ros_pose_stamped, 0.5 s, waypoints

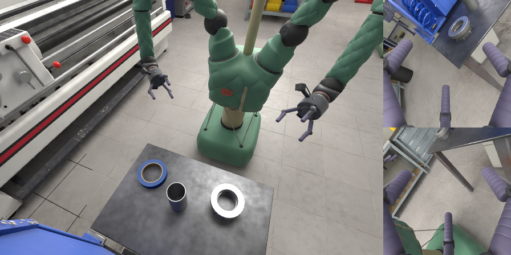R 410 -295 98, 64 74 -18, 74 -67 -12, 102. L 489 249 176, 88 -43 -20, -47 -84 -26, 102. Camera 976 88 661, -58 -26 -77, -38 92 -2
right_pose: {position: {x: 0.4097, y: -0.2952, z: 0.0981}, orientation: {x: -0.718, y: -0.276, z: -0.564, w: 0.302}}
right_gripper: {position: 0.1019}
left_pose: {position: {x: 0.4886, y: 0.2490, z: 0.1756}, orientation: {x: 0.723, y: -0.274, z: 0.631, w: 0.059}}
left_gripper: {position: 0.1020}

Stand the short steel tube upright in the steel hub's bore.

right_pose: {position: {x: 0.5631, y: -0.2037, z: 0.1389}, orientation: {x: -0.836, y: -0.198, z: -0.433, w: 0.274}}
right_gripper: {position: 0.1020}
left_pose: {position: {x: 0.4887, y: 0.2492, z: 0.1754}, orientation: {x: 0.723, y: -0.274, z: 0.632, w: 0.059}}
